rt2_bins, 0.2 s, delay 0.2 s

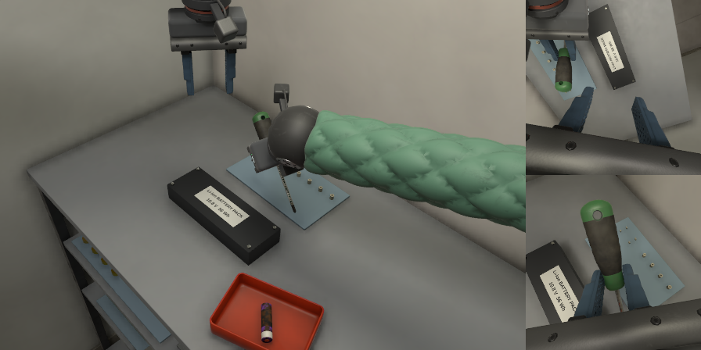R 872 -182 152, 66 21 -72, 48 -86 18, 25. L 847 -72 302, 1 1 -100, -30 95 1, 52. Base. Camera 208 -236 698, 74 8 -67, 14 -99 4

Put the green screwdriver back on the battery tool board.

0 146 130 102 111 168 148 255 128 128 128 128 128 128 135 128 128 128
